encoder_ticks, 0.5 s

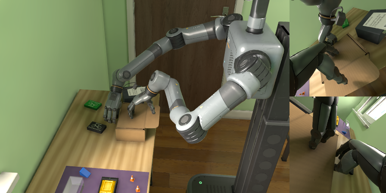R joints 67 28 -79 60 111 -39 -52, 649 11 52, 5 7 -100, 21 98 8, 28, tips 17 25 123, 26 69 125, 6 69 125, -15 69 121. L joints 46 38 -71 112 25 -83 83, 505 7 101, -13 -1 -99, -99 0 13, 91, tips 16 6 123, 28 -100 125, 6 -104 124, -17 -99 121. Torso joints 720. Base. Camera 377 1159 995, 8 -82 -57, -100 -10 0
2812,2363,1151,2728,3311,1607,1454,28,17,25,123,26,69,125,6,69,125,-15,69,121,2566,2475,1236,3327,2330,1107,2992,91,16,6,123,28,-100,125,6,-104,124,-17,-99,121,720,0,0,2048

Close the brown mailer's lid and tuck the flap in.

2814,2369,1147,2741,3307,1612,1464,28,17,25,123,25,69,125,6,69,125,-14,69,121,2558,2478,1226,3336,2301,1108,3004,95,16,9,123,29,-102,125,6,-105,125,-18,-102,121,720,0,0,2048
